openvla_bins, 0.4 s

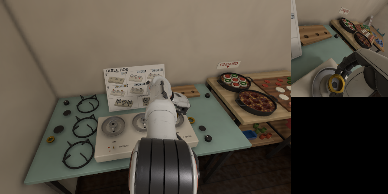R 167 98 844, 1 75 66, 89 -31 34, 52, tips 21 27 176, 34 100 178, 9 101 177, -14 60 79, -31 59 72. Base. Camera 762, 0 -74 -67

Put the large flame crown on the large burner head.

128 129 130 128 128 128 104 127 117 130 128 135 129 128 134 129 128 128 128 128 128 128 128 128 128
